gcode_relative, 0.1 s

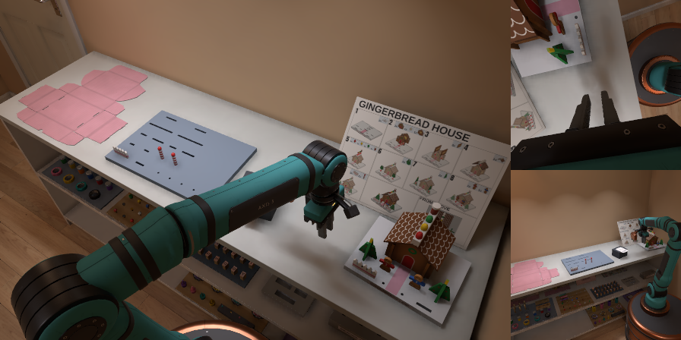R 383 -262 120, -4 -11 -99, -92 40 0, 20. Camera -227 -277 959, 66 21 -72, 25 -97 -5

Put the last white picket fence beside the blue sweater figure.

G91 G1 X8.4 Y26.6 Z1.2 A0.6 B-0.1 C0.1 S21.9
